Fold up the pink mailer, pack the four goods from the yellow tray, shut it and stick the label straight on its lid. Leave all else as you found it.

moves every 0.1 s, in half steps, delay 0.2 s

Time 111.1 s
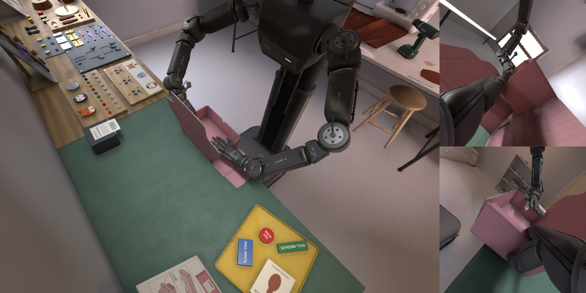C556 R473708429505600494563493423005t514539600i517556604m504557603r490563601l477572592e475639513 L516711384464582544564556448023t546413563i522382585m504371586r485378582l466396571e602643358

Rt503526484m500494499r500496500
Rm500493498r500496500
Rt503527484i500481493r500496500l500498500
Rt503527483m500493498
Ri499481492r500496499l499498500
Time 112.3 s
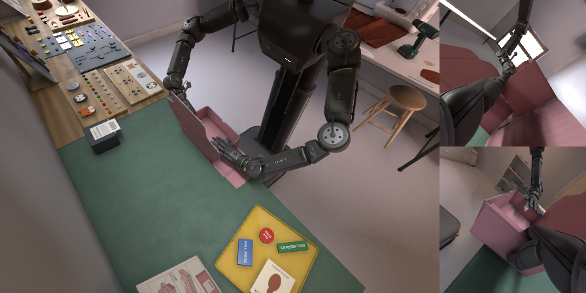C556 R473708428504600494563493423006t514538602i518556605m503557604r490557602l477569592e475639513 L516711384464582544564556448023t546413563i522382585m504371586r485378582l467397571e602643358

R505502492506500504500t500499499i500502500m500503500r500503500l500504500 Ll500499499
R505502492506500504500t499486500i500509500m500509500r500507500l499508498 Lt501500500
R505502492506500506500t499475501i499516500m500517500r500513500l499511496 Ll500499500
R504500494t499472500i499518499m500518500r500512500l500508497
Rt500485501i499513499m500509501r500509500 Lt501500500l500499500
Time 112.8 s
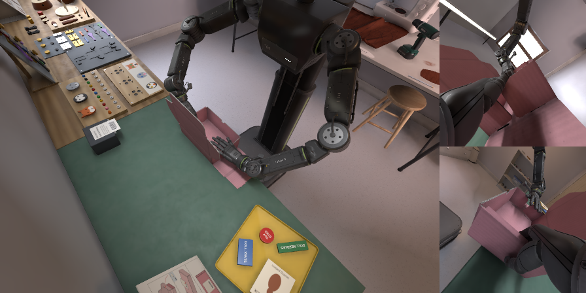C556 R474708426502600498563498422025t513527603i519564605m503565604r490564602l477576591e474638510 L516711384464582544564556448024t548413562i522382584m504371586r485378582l467397571e602643358

Rt500496500i500502500m500500501r500505500l500501500 Lt499500500i500498497l500500501
Rt500502501i500495501m500495501r500503500l500499501 Lt499500500
Ri500492501m500494500l500497501 Ll500502502
Rt500501500i500494500r500498500l500497501 Lt495498500l500503503
Ri500495500m501495499r500496500l500497501 Lt498499500l500502502
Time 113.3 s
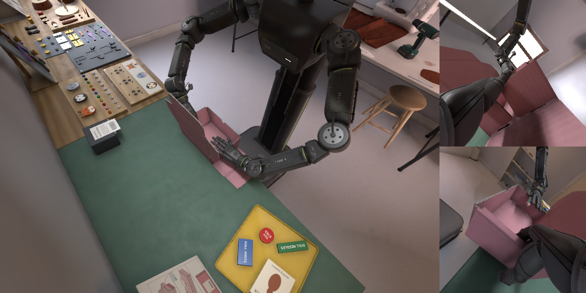C556 R474708426500600500563500422055t513508604i518575605m503576606r490577602l477582589e474638509 L516711384464582544564556448024t548413562i522382585m504371586r485378582l467396571e602643358

Ri500496500r500494500l500496502 Ll499500500
R500498504l500496502 Lt502501500l499499499
R500498506i500497500m500498500l500496501
Rl500496501 Ll500500499
Rl500497500 Lt500500501l500500499
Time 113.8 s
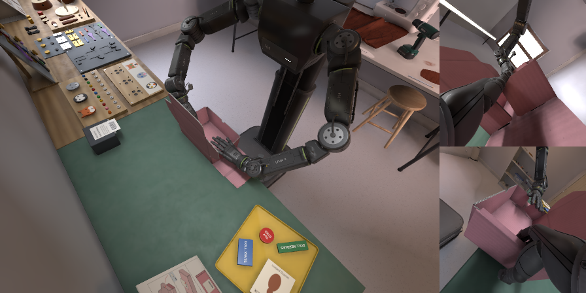C556 R474708426500600500563500422050t513509604i518570605m504571605r490571602l477577591e474638509 L516711384464582544564556448023t546412562i522382585m504371586r485378582l466397572e602643358

Rl500498500 Ll500501500
Rm499500500 Lt500500501
Rm500501500 Ll500500501
Rt500503500m500497500r500497500l500497500 Lt501501500l501500501
Rt500505500i500499500m500495500r500495500l500495500
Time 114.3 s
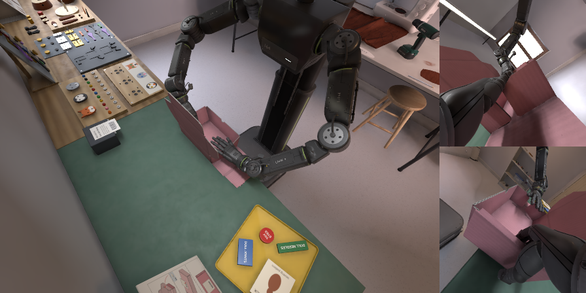C556 R474708426500600500563500422049t513509604i518569605m503570605r490571602l477572592e474638510 L516711384464582544564556448024t547413563i522382585m504371586r485378582l466397571e602643358

Rt500505500i499500500r500495500l500495500 Lt501500500
Rt500505500i500501500m500501500r500495500l500495500 Lt500499500
Rt500504500i500501500r500495500l500495500 Ll499500500
Rt500504500r500501500l500495500 Lt499500500
Rt500504500r500501500l500495500 Lt499500500
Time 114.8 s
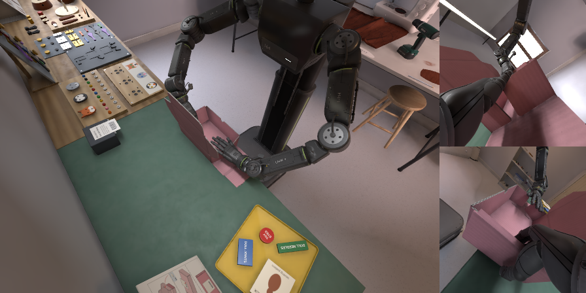C556 R474708426500600500563500422042t513514604i517569605m503568605r490566602l477565592e474638510 L516711384464582544564556448024t547413563i522382584m504371586r485378582l467397572e602643358

Rl500495500
Rt500503500l500495500 Lt501500500
Rt500503500l500501500 Lt499500500
Rt500503500 Lt501500500i501500500
Rt500507499i500495500m500498500r500499500l500506500
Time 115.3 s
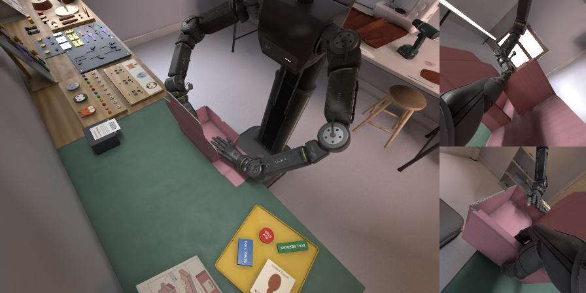C556 R474708426500600500563500423038t513519604i517570605m503570605r490566602l477559592e474638510 L516711384464582544564556448024t547413563i522382584m504371586r485378582l466397571e602643358

Rt502524492i500486498m500493499r500497500 Lt501500500
Rt504537482i500478495m500488497r500494499 Li500500499
Rt505536480i499479494m500489497r500494499l500499500 Lt501500500l501501501
Rt504528484i499476493m500487497r500493499
Rt503524486i499476492m500487497 Li500496495
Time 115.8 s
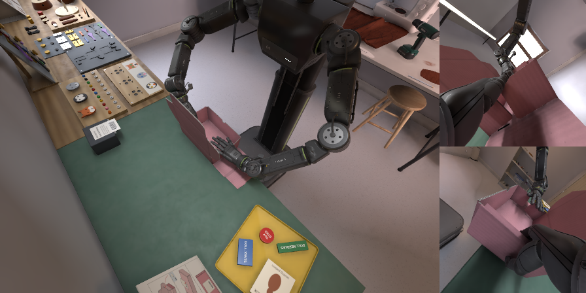C556 R474708426500600500563500422016t514534600i518562605m503563604r490564602l477565592e474638510 L516711384464582544564556448023t547413563i523383586m504371586r485378582l466397571e602643358

R502496500t504525486i500476492r501493499l500498500 Lt499500500
Rt504527485i500476492m501488497r501494499 Ll500500501
Rt504528484l500498500
Ll499500500
R500498504
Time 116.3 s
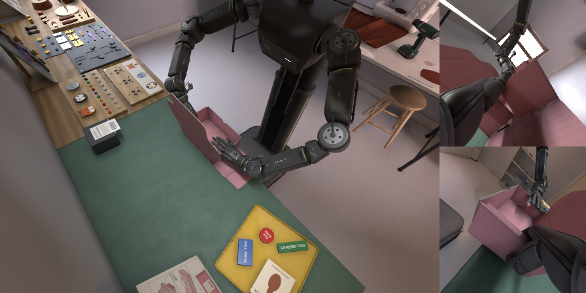C556 R474708426500600500563500423013t513535601i518559605m503560604r490561602l477562592e474638510 L516711384464582544564556448023t546413562i522382585m504371586r485378582l467397572e602643358

R498496506498500498500r500494499l500498500 Lt501500500
R497496508496500496500 Lt500499500
R495496508494500496500m500488495r500493498l500498500
R495496508494502496500
R495496508494502496500t503526484i499476491l500497500 Lt501500500
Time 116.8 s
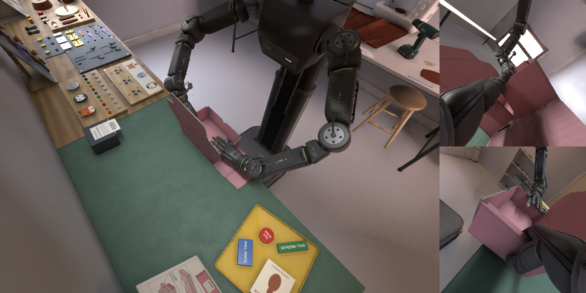C556 R474708427502600498563498423012t514536601i518559605m504560605r490561602l477560592e474638511 L516711384463582544564556447024t547413562i522382585m504371586r485378582l467397572e602643358

R494498506 Lt500500501
R496498506496500496500 Ll500499499
Lt501500500
Lt500500499l500500498
Lt499500500l500500499
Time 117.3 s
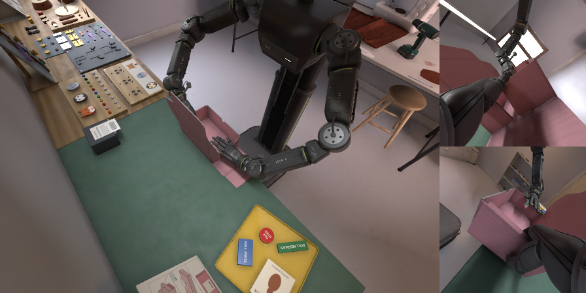C556 R473708428504600496563494423011t514536601i519559605m504560604r490560602l477560592e474638512 L516711384463582544564556447024t547413563i522382585m504371586r485378582l467397572e602643358

Rt503525485l501497499 Lt498499500
Lt495498500l499500499
Lt499499500l499500498
Ll499499497
Ll499499496
Rt503525486m500488495 Lt501501500l499498496
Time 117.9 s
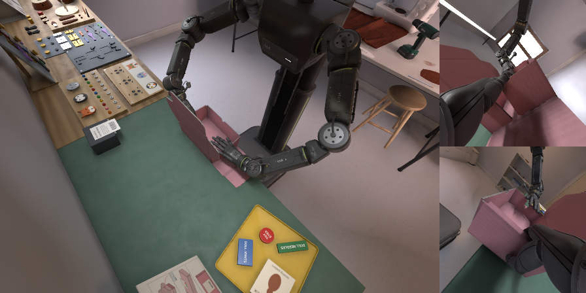C556 R473708428504600495563494423011t514536601i519559605m504560604r490560602l477559591e474639512 L516711384464582544564556447023t546412562i522382584m504371586r485378582l466397571e602643358

Li500501500l500498496
Ll500500499
Lt500500501
Li500496495l500501502
Ll501501502
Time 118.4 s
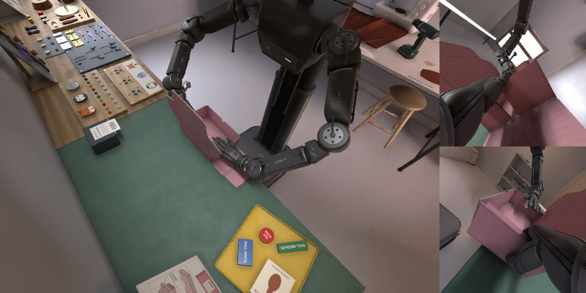C556 R473708428504600495563494423011t514535602i519558605m503559604r490559602l478559591e474638512 L516711384464582544564556448022t546413562i522384587m504371586r485378582l466395568e602643358

Lt501500500l501501503
R502498498t502522489i498480492m501490496l500498500 Lt502501500
R506498496t501519491i498481493m501491496l500499500 Ll500501502
R506498494494500506500t501517493i498483494 Lt499500500l500502502
R503500492487500517500t501516493i499484494m500492497r501495499 Lt500500499
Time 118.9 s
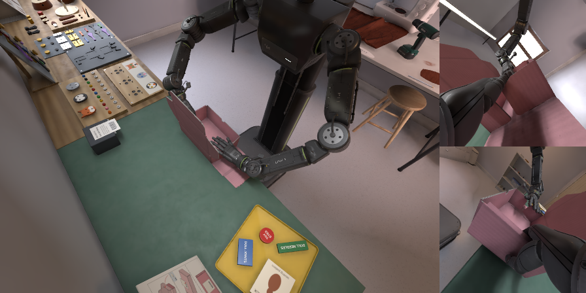C556 R473708428504600495563494423012t513534602i518558605m504559604r490559602l477559591e474639512 L516711384464582544564556448024t548413563i522382585m504371586r485378582l466396571e602643358

R499500492482500527500i500485495m500493498r501496499 Lt500500499
R498500494478500532500i500487496m500495498r500497499 Lt501500500l500501501
R496500494476498534500l500499500 Lt502501501
R496502494474498536500t502519492i500485495m500493497
R496504494476498536500 Lt499500501
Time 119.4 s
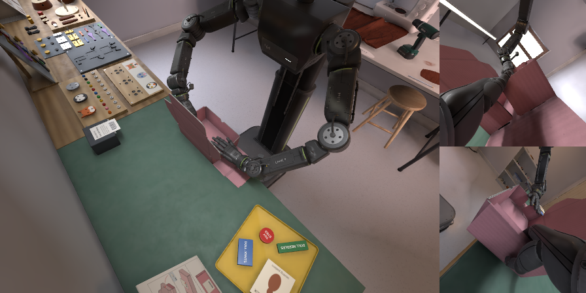C556 R472708426487598484564496424013t513532603i517557605m504558604r490558601l477558591e475638516 L516711384464582544564556448024t547413562i522382585m504371586r485378582l467398572e602643358

R496504494476498536500
R496502494480498529500
hold
Rt502518493i499487496m500494499r500498500l500499500 Lt501500500
hold
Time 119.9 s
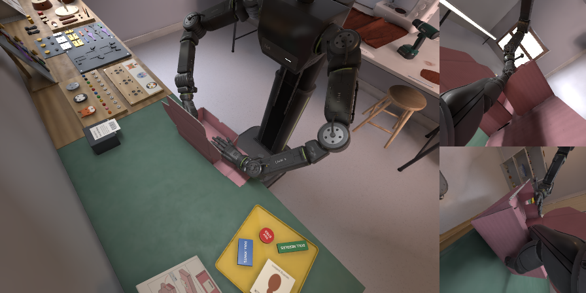C556 R470709424467590470566499425012t512532603i518556604m504557603r490557601l477558591e476639520 L516711384464582544564556448024t547413563i522382585m504371586r485378582l467398572e602643358

R502498502498500502500t502518493 Ll500499500
Rt502516494i499489497m500495498
Rt502513495i499491498m500496498 Ll500499499
Rt502511496i499492498r500499500 Lt499500500l501501501
Ri499492498m500497499 Ll501502503
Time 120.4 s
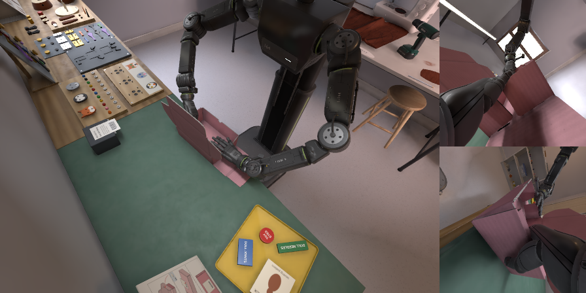C556 R470709424465588468566499425013t512532604i518556605m504557604r490557601l478557591e476639521 L516711384464582544564556448024t548413563i522382584m504371586r485378582l466396571e602643358

Rt502512496m500496499 Ll501502503
R500500500 Ll500499499
R500504500i500491498
R502508500 Ll499499498
R502512502t502513495 Lt499499500l500502501
R502516502 Lt500499500i501500500
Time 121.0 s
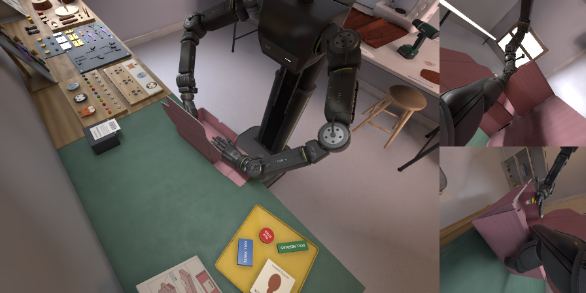C556 R470709424465588468566499425013t513531604i517557605m504557604r489557602l478557591e476639521 L516711384464582544564556447024t546413563i522382584m504371586r485378582l467396571e602643358

R502518502 Ll500500499
R502522500 Ll499499497
R502524500 Li500500499l499498497
R500526500t505513496 Ll500499497
R500528502t504516494i500493498m500497500 Ll500499497
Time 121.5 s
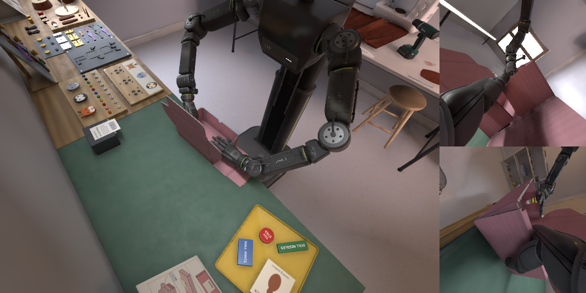C556 R470710424465588468566499425012t511531604i517556605m504556604r489557602l478557591e476640520 L516711384464582544564556447023t546413562i523383585m504371586r485378582l466397572e602643358

R500530502 Li500496495l500499497
R500530502 Ll500499497
Ll500499497
Ll501501499
Ll500499496
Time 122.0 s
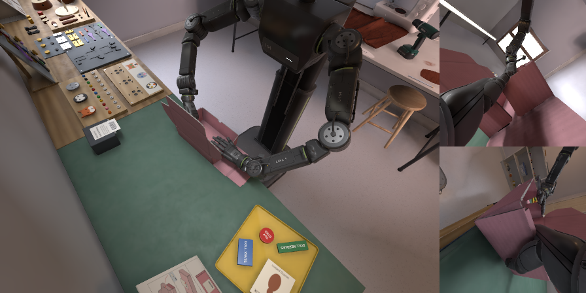C556 R470711424465588469566499425012t510531604i517555604m504556604r490557602l478557591e477640519 L516711384464582544564556448023t546413562i522383585m504371586r485378582l466397572e602643359

hold
Lt501500500l500499499
Ll500501502
Ll500501503
R500522502t502508498i500497500m500499500 Lt501501500l500501503
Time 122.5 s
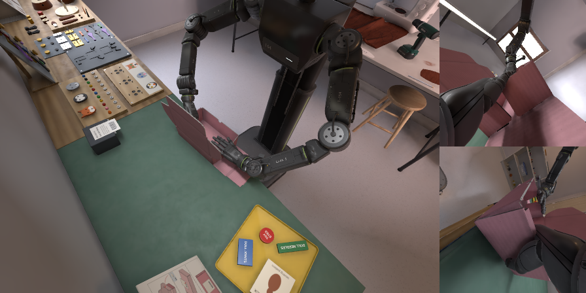C556 R470711424465589469566499425012t510531604i517555604m504556604r490557602l478557591e476640519 L516711385464582544564556448023t547413562i522382585m504371586r485378582l466396569e602643359

R500514502t500499500i500499500m500499500 Lt501500500
R500504502i500501500m500501500r500501500l500501500 Lt499500500l500501501
R498494502t500499500i500501500m500502500r500502500l500502500 Ll501500500
R494490498498496502500l500501500 Lt499500500
R489490493500492504500 Ll499500499
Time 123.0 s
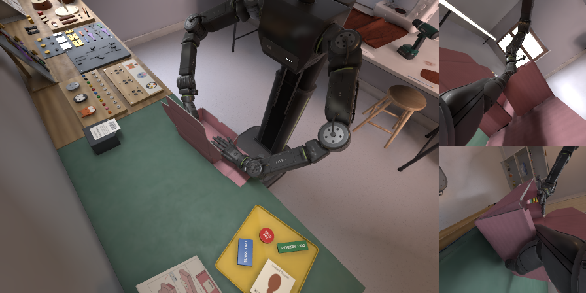C556 R470711423466589469566499425016t509528604i517557605m503557605r489557602l478557591e476640520 L516711384464582544564556448024t547413562i522382585m504371586r485378582l467397572e602643358

R485494485502488504500
R483496481502486504500i500498499r500499500
R485498483502488504500t501501499r500498500
R491498489t501502499i500498499r500497500
Rt501503499r500498500 Ll499499498
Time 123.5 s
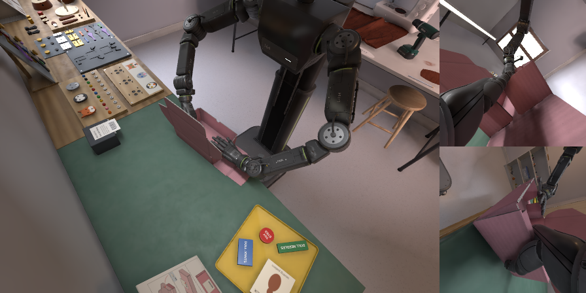C556 R467710421466588468571501429020t509527604i518558605m503559605r489558602l478558591e476640516 L516711384463582544564556447024t546413562i522382584m504371586r485378582l467397573e602643358

Rt500504499i500497499 Ll499499498
Li500498497l499499497
Rt500505499m500499500 Ll499499497
Rm500498500 Ll500499496
Rm500497500r500499500 Ll500498496
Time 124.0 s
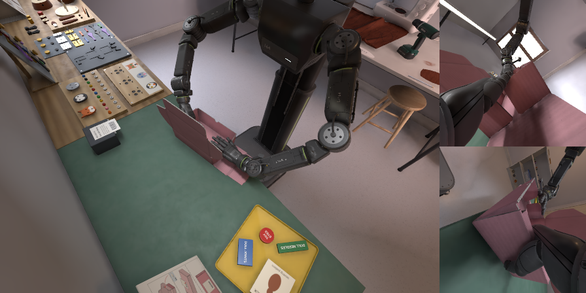C556 R466710420466588467572502431019t510526604i518558604m503558605r489556602l478558591e476640515 L516711384463582544564556447024t546413562i522382584m504371586r485378582l466397572e602643358

Rt503499500i500503501m500496501r500496500l499496500 Ll500498495
Rt503507499i500500501m500499500r500498500l499498500 Ll500500501
Rt505523491i500491498m500496498r500498500
Rt506537479i499482494m500492496r500496499 Lt501500501
Rt506536477i499481493m500489495r501493498
